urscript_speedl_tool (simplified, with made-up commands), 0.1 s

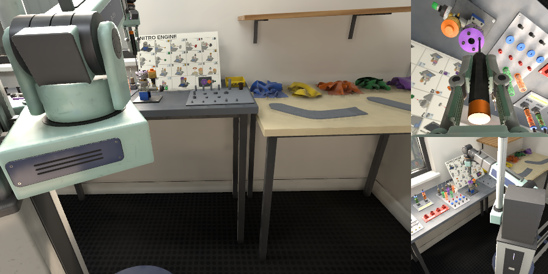R -301 82 1042, 0 100 0, -85 0 -53, 17. Base. Camera 1161, -2 44 90, 100 5 0

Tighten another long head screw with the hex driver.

speedl(in_tool([0.000, 0.000, 0.000, 0.01, -0.01, 1.13]), a=5)
rq_move(255)
set_base([0.000, 0.000, 0.00])
